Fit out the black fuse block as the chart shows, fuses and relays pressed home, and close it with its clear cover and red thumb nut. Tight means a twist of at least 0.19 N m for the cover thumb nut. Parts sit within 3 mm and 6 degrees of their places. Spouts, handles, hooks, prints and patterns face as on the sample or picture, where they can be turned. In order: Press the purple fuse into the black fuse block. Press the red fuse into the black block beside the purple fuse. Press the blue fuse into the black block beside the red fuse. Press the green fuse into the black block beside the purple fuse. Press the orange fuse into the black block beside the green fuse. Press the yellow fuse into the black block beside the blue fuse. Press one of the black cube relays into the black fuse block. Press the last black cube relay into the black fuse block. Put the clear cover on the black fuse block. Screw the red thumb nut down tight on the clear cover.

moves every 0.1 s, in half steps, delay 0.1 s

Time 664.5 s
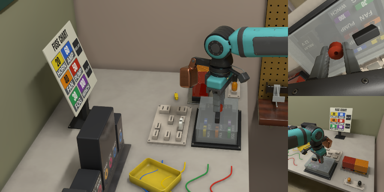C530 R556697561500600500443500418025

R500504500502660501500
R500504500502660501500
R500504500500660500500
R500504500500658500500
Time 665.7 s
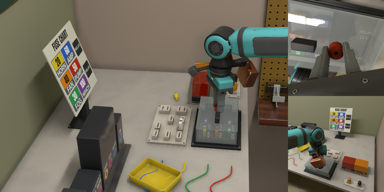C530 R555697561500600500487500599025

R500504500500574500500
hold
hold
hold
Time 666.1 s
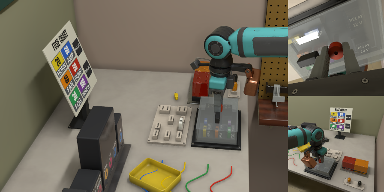C530 R555697561500600500532500595025

hold
hold
R500504500500500500510
hold
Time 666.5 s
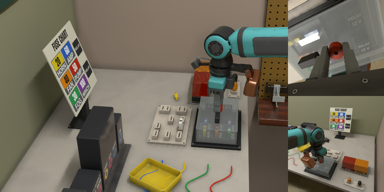C530 R556697561500600500536500593025

hold
hold
R504494499500498500500
R502494499500484500500
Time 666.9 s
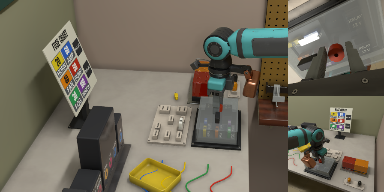C530 R555698561500600500536500593035

R502492499500464500500
R503492497500426500500
R503494497500392500500
R502496499500364500500
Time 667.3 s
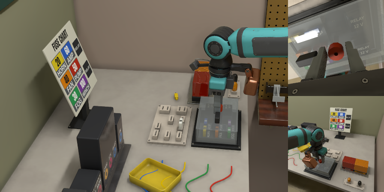C530 R555697561500600500523500597035

R502498499500350500500
R502498501500346500500
R502498499500344500500
R502498499500344500500
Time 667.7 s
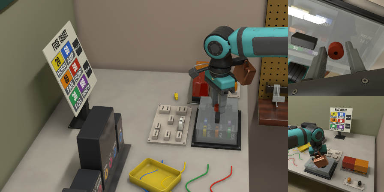C530 R555697561500600500454500589035

R501498498500342500500
R501498498499342502500
R501498498499342502500
R502498499499342502500
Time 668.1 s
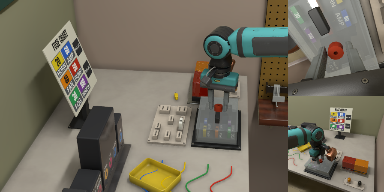C530 R555697561501600500404501529035

R502498499499342502500
R502498501500342500500
R502498501500344500500
R502498501500344500500
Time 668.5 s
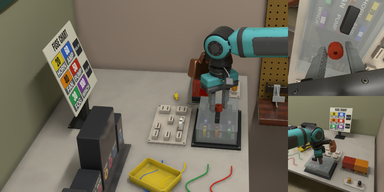C530 R555697561500600500413500451035

R502498499500344500500
R502498499499342502500
R502498499499342502500
R502498499500342500500
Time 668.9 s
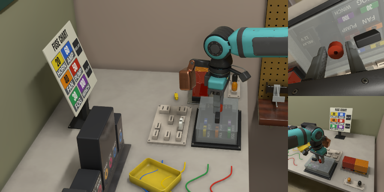C530 R555697561501600500465501407035

R502498501500344500500
R500498500500344500500
R500498500498344499500
R501498498498342499500
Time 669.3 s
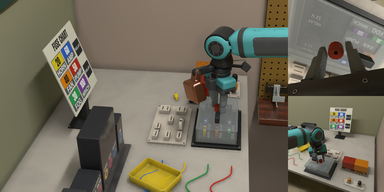C530 R556697561500600501551501414035

R502498499500346500500
R502498499500364500500
R502498499500390500500
R500498500501428498500
